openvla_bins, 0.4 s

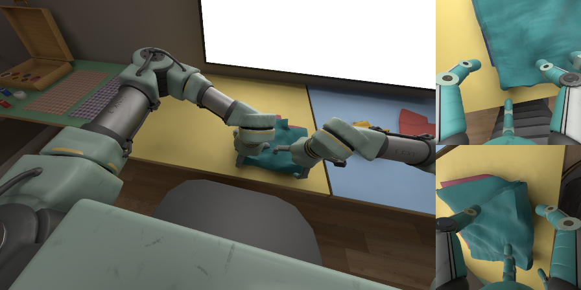R 273 48 547, 7 26 96, -80 59 -10, 104, tips 0 -60 147, 52 30 147, -52 30 147. L 105 19 568, 7 26 96, 100 -6 -6, 105, tips 0 60 147, 52 -30 147, -52 -30 147. Base. Camera 541, 0 -58 -81

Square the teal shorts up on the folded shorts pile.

125 127 133 133 138 167 210 128 124 128 130 129 128 125 130 128 124 128 134 128 118 89 210 128 132 128 131 126 128 125 126 128 128 128 128
